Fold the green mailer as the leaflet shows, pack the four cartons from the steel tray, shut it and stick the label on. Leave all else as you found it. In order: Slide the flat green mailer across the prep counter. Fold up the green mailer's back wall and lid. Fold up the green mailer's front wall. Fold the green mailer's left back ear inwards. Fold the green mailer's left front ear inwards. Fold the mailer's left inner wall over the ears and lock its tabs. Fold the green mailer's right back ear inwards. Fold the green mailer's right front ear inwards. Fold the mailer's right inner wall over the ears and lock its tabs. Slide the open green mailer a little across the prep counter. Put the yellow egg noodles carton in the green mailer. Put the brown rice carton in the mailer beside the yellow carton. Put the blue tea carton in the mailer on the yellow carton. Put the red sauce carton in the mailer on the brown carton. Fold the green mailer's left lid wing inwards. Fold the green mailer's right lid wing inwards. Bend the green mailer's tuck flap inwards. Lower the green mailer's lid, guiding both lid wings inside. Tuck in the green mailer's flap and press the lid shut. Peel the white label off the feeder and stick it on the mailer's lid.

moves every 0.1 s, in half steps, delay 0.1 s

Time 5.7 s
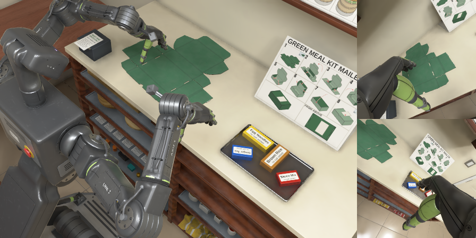C549 R521726437500600500569500572096t515488623i521606624m504606625r487607622l472604602e485710352 L488733532500600500431500428096t515512623i521394624m504394625r487393622l472396602e406704553

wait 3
Lt507496501i500497499m500499500
Lt537474501i501491496m500491499r500496499
Lt558443487i503475486m500478495r498487495l497496497
Lt550418467i505470479m500461483r496472485l494491493
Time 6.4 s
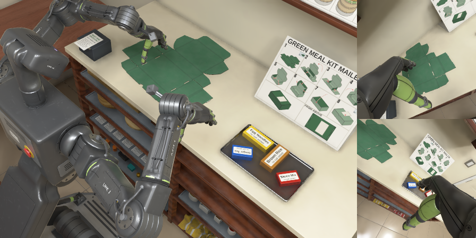C549 R521726437500600500569500572096t515488623i521606624m504606625r487607622l472604602e485710352 L488733532500600500431500428096t528506625i521391623m504391625r487392621l472396602e406704553

Lt510412453i505473478m500465479r496470480l490484486
Lt485439464i503484485r497479484l491484485
Li501495494m501491491l494492492
Lt487491496i501497497m501499499
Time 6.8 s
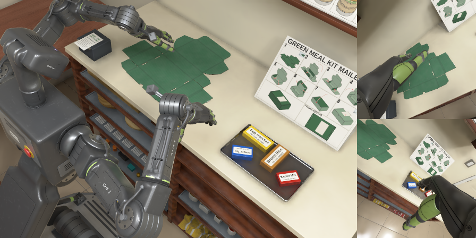C549 R521726437500600500569500572096t515488623i521606624m504606625r487607622l472604602e485710352 L488733532500600500431500428037t571408580i526361603m504350605r483360602l463383592e406704553

Lt494503506i501508507m500523517r500512510l499501501
Lt491511513i502519515m500581519r503561521l503526513
Lt484517516i502525518m501607480r507599492l512567505
Lt478515511m501581443r507586449l516577471
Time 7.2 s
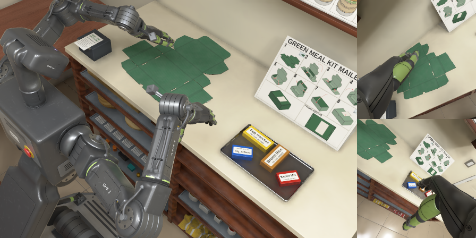C549 R521726437500600500569500572096t515488623i521606624m504606625r487607622l472604602e485710352 L488733532500600500431500428015t555403583i528368608m504380623r483378615l462388596e406704553

Lt482510506i501510505m501532445r505541439l510550452
Lt491507502i500507503l507515463
Lt497503500m500499493l503500487
Lt500503501m500499497l501499495
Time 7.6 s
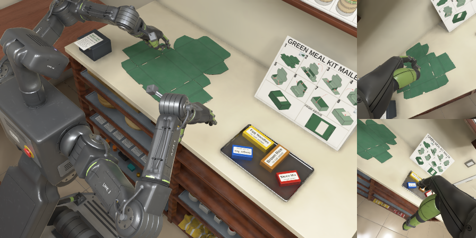C549 R521726437500600500569500572096t515488623i521606624m504606625r487607622l472604602e485710352 L488733532500600500431500428000t533420594i529388620m505460566r490462560l478464559e406704553

Rt507504501i500503499m500501500 Lt500502501l500499496
Rt537527501i501509496m500509499r500504499 Lt500502500l500499497
Rt558557487i503525486m500522495r499513495l497504497
Rt550582467i505530479m500539482r496528485l494509493
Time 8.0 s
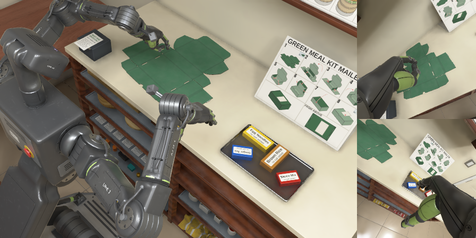C549 R521726437500600500569500572095t539502625i522611622m504612625r487609621l472604602e485710352 L488733532500600500431500428000t533422595i529390621m505459564r490462559l478463555e406704553

Rt510587453i505527478m500535479r496531480l490516486
Rt485561464i503516485l491516485
Rt481530482i501505494r498509492l494508492
Rt489509495i501503497m501500501
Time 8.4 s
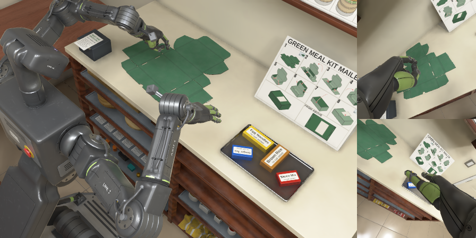C549 R521726437500600500569500572034t566596578i527640601m504651604r483642601l462619590e485710352 L488733532500600500431500428000t533422594i529390621m505459564r490462559l478462555e406704553

Rt497496507i501492507m501475517r500488510l499499501
Rt491489513i502481515m501418516r503439521l503474513
Rt483483516i502475518m501394475r507401492l512434505
Rt475483511m501423445r507414449l516423471
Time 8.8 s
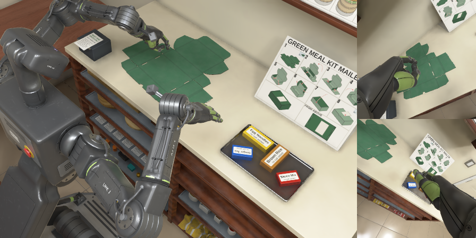C549 R521726437500600500569500572014t557596584i528632608m505618624r483622615l462612596e485710352 L488733532500600500431500428000t533422594i529390621m505459564r490462559l478462555e406704553

Rt481491504i501490505m501470450r504458439l511450450
Rt491495500i500493503m500496479
Rt498497500m500500493r500501489
Rt500497502m500501494l501500498
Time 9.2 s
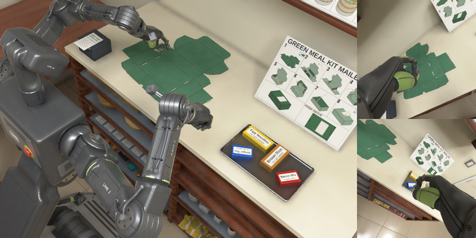C549 R521726437500600500569500572000t533581594i529612620m505539569r490537560l478537557e485710352 L488733532500600500431500428000t533422594i529390621m505459564r490462559l478462555e406704553

Rt500498501l500500499e514516503
Rm500500498e535540511
Re548554518
Re550556524
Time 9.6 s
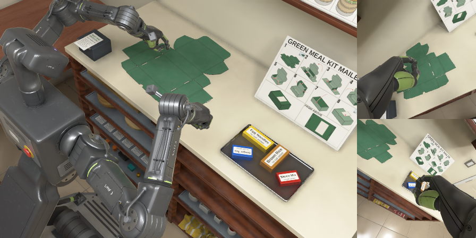C549 R521726437500600501569499572000t533578595i529610621m506540564r490537559l478537555e491717354 L487733532500600500431500428000t533422594i529390621m505459564r490462559l478462555e406704553

Re547552527
R497496500e542542529
Re532534522
Re522522518
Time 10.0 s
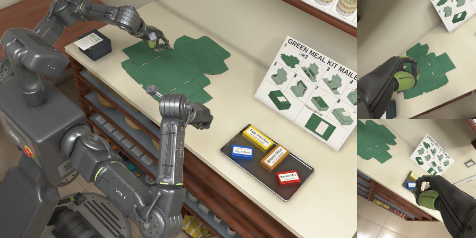C549 R521726436500600501569499572000t533578595i529610621m506540564r490537559l478537555e498724359 L488733532500600500431500428000t533422594i529390621m505459564r490462559l478462555e406704553

Re514514512
hold
R497498500e506504503
Re504504502
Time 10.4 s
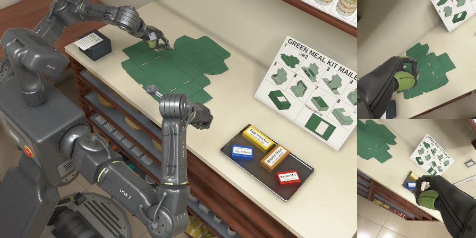C549 R521726436500600500569500572000t533578595i529610621m506540564r490537559l478537555e502728362 L488733532500600500431500428000t533422594i529390621m505459564r490462559l478462555e406704553

hold
Re501502501
hold
R497498503 L496500501
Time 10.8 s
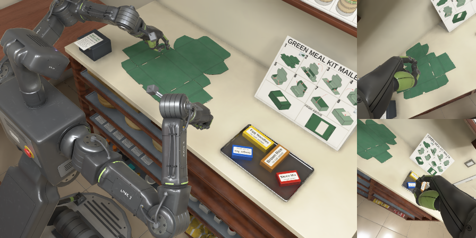C549 R521726436500600500569500572000t533578595i529610621m506540564r490537559l478537555e503729363 L488733532500600500431500428000t533422594i529390621m505459564r490462559l478462555e406704553

R499514531e514502514 L491512525500502500500
R502532569499502501500e532498536 L483528558e488510514
R503542593 L478540579499504501500e461534537
R504548609497502500500 L478542581497506500500e457542539
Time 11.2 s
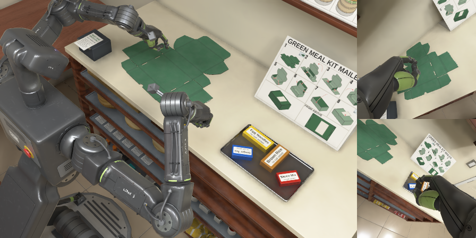C549 R522730443499600501569500572000t533578595i529610621m506540564r490537559l478537555e507729368 L486737540499600500430499428000t533422594i529390621m505459564r490462559l478462555e401708558

R504554618496502501500 L478540579499506499500
R503548602 L480540577500504500500
R505546589499502501500 L480538574500504500500
R503546588 L478536573500504500500
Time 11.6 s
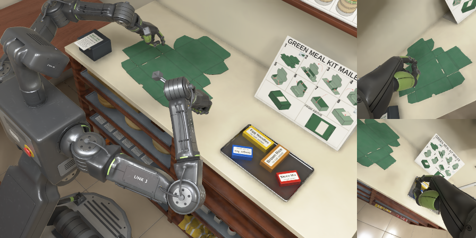C549 R523740464498600498570503571000t533578595i529610621m506540564r490537559l478537555e516729382 L482745556499600499428498431000t533422594i529390621m505459564r490462559l478462555e394714564

R503544591500502500500 L478538576499504501500
R505544592499502501500 L478540579499504501500
R505544592499502501500e519512581 L478540579500504500500
R505544592e512512577 L478540579500504500500
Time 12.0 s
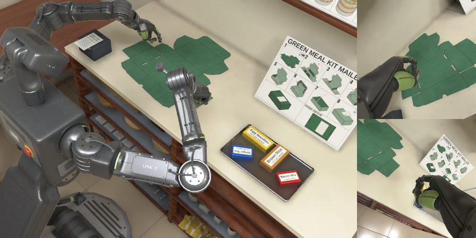C549 R525751486496600496571505570000t533578595i529610621m506540564r490537559l478537555e523733404 L478755574497600498425497434000t533422594i529390621m505459564r490462559l478462555e384723568

R503544591500502500500 L478538576500504500500e474520508
R503544591499502501500 L478538576499504499500
R506544591499502501500 L480536574499504499500
R508546592 L480540577500504500500
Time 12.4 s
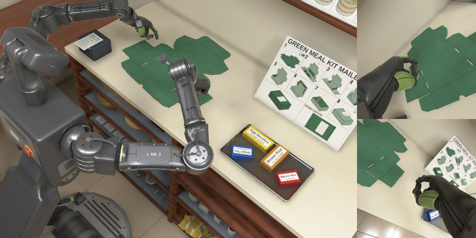C549 R526761507495600495572507569000t533578595i529610621m506540564r490537559l478537555e523736422 L473764591497600497423496436000t533422594i529390621m505459564r490462559l478462555e380728570

R506544591501502501500 L481538576500504500500
R505544589501502501500 L480538577500504500500
R506542591500502500500 L480538574500504500500
R508544589499502501500 L481538573500504500500
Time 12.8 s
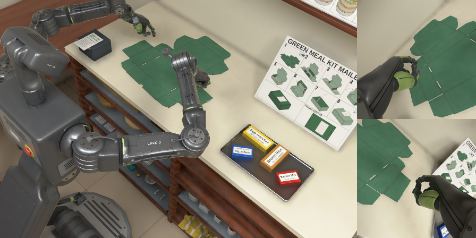C549 R527771527494600494573509568000t533578595i529610621m506540564r490537559l478537555e520739440 L469773608497600497421495439000t533422594i529390621m505459564r490462559l478462555e380733570

R511548581 L485544572503504497500
R517552570500502500500 L488550566507504493500
R526556553 L496560556510502488500
R533560535 L503570550513500482500e511542495
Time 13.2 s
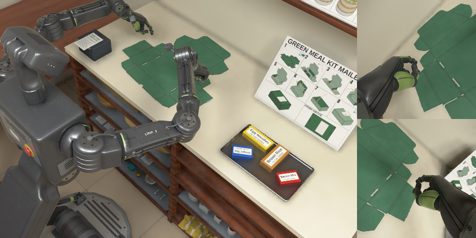C549 R530781542493599492573511567000t533578595i529610621m506540564r490537559l478537555e514742453 L466783622498600498419498441000t533422594i529390621m505459564r490462559l478462555e383737569

R542566518 L510580543518500478500e509550492
R545568510503502500500 L515580539519500474500
R532546502 L511556523515500481500
R514518498 L506522506
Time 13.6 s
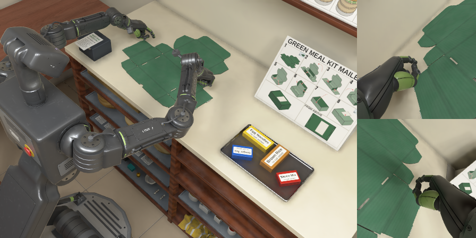C549 R538795549493599492574511567000t533578595i529610621m506540564r490537559l478537555e509747459 L469800633514599509420516442000t533422594i529390621m505459564r490462559l478462555e384748567

hold
hold
hold
hold
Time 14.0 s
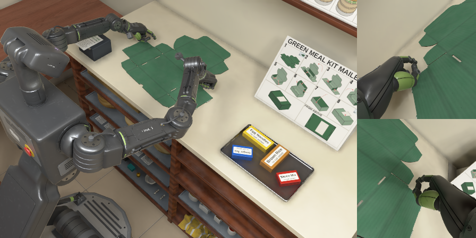C549 R539798549493599493574510567000t533578595i529610621m506540564r490537559l478537555e509748460 L469803635517598512421521442000t533422594i529390621m505459564r490462559l478462555e385750567

L499496496
R499498496 L499494493
hold
hold
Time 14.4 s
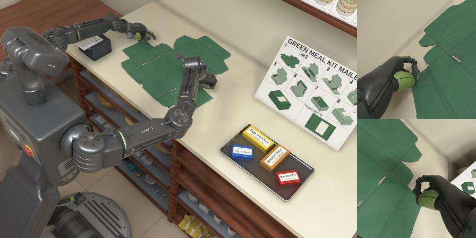C549 R539798549493599493574510567000t533578595i529610621m506540564r490537559l478537555e509748459 L469803635517598512421521442000t533422594i529390621m505459564r490462559l478462555e384750567

hold
R499500496 L500498494
R496510498 L502510490
R493522501 L502522487
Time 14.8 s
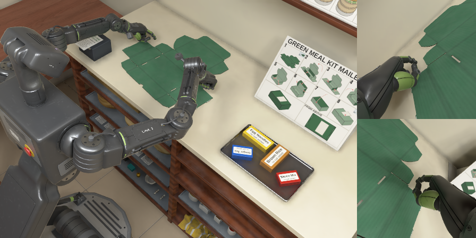C549 R539799549493599493574510567000t533578595i529610621m506540564r490537559l478537555e509749459 L470804634517598512421521442000t533422594i529390621m505459564r490462559l478462555e384751567

R491526503 L503526486
R493524501500498500500 L502522487
R496516498 L500514492
R499508499 L500506494
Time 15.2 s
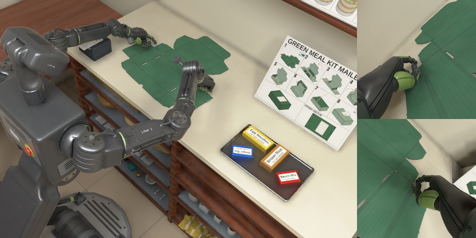C549 R538804550493600493573510567000t533578595i529611621m506540564r490537559l478537555e508751460 L470809632517598512421521442000t533422594i529389621m505459564r490462559l478462555e384753566

hold
Ri500499500 Li500502501
hold
Li500503501
R494506494i501499501 L497502491497500503500
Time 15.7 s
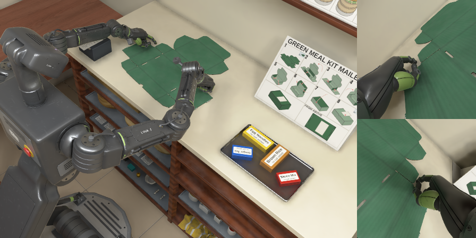C549 R538804550493600494573509567000t533578595i528610621m506540564r490537559l478537555e508751460 L470809632518598513421522442000t533422594i529389621m505459564r490462559l478462555e385754566

R483504491497500503500 L492498480494498508500
R472504482 L488494464490498515500
R470504465497498503500 L480496447490500515500i501505502
R474504450497496503500 L473500434491498514500i501506502
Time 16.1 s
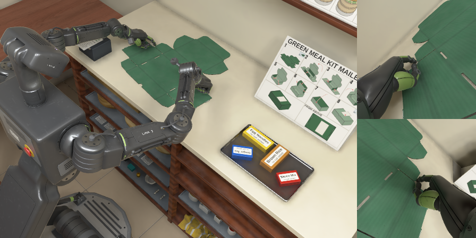C549 R534804547493600494573509567000t533578595i529614620m506540564r490537559l478537555e510753456 L468808626511599508421514440000t533422594i528387620m505459564r490462559l478462555e380751568

R478506439497496503500i501495502 L469502427491496511500i501507503
R479506434497496503500i501493502 L471504423493498510500
R480506436497494503500 L471506423491498511500i502509503
R480506436i500493503 L471506423491498511500
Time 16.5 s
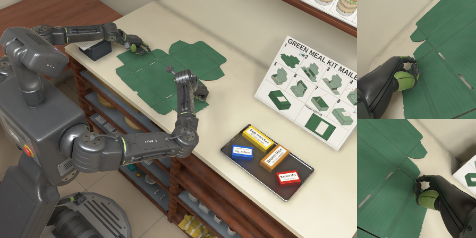C549 R530804536494600494572508569000t533578595i529613620m506540564r490537559l478537555e515755446 L463807614507600505422508438000t533422594i527385620m505459564r490462559l478462555e371750569

R480508436496494504500i500493503 L469506421491498511500i503511504
R479508434i500492503 L469508421491498514500
R479508434496494504500i500492503 L471508423491498514500i503511504
R479508434494494503500i500492503 L471508420490498512500i503513504
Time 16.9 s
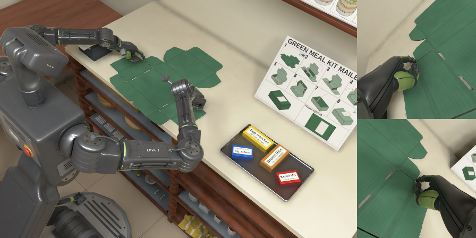C549 R526804522494600495569508572000t533578595i529612621m506540564r490537559l478537555e519757429 L456806597501600501424502434000t533422594i528386620m505459564r490462559l478462555e361749569

R479508434494494503500i500491503 L468508420490498512500i503514505
R479508434 L469510421490498512500i503515505
R479508440496496504500 L471510426490500512500i502515505
R477508444i500491503 L471510431491500514500i502516505
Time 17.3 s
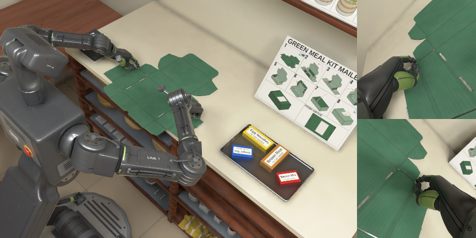C549 R523804509495600495567508574000t533578595i529611621m506540564r490537559l478537555e520757417 L450805582498600497427496432000t533422594i529387620m505459564r490462559l478462555e356749569

R477508453493496504500i500491503 L470512443i502516505
R478508463493496504500i500490503 L474512455493502510500i501517505
R484510477 L482514473
L489514486i501517504
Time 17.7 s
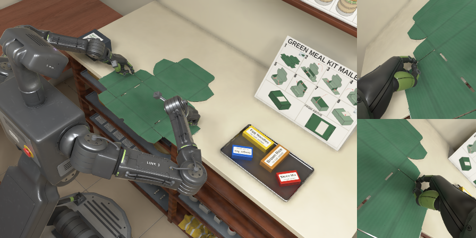C549 R520804502495600494566508575000t533578595i528611621m506540564r490537559l478537555e520756411 L447804575496600496427494431000t533422594i530388621m505459564r490462559l478462555e354749569

hold
Li500517504
Ri501490503
R494508494 L495514491
R499504499 L499510496i500516505
